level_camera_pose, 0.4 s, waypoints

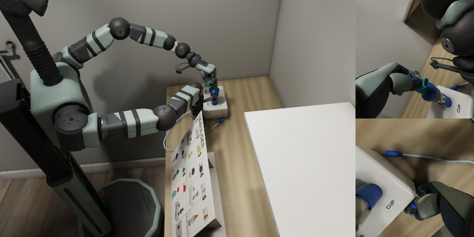R 1 919 965, 8 51 86, -16 85 -50, 20, tips 12 23 104, 20 55 105, 5 56 105, -8 34 55. L 70 756 969, 27 95 -14, -83 30 47, 0, tips 29 -55 86, 17 -35 53, 4 -34 54, -8 -32 50. Base. Camera 1755, -8 70 71, 99 12 0
R500730491508551586484585450020t500500500i500500500m500500500r500500500 L517689492527595486417530547000t500500500i500500500m500500500r500500500 B500500500

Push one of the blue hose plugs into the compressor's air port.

R498730491506550586496587450020i500501500 L517694492524596486416527547000m501500500
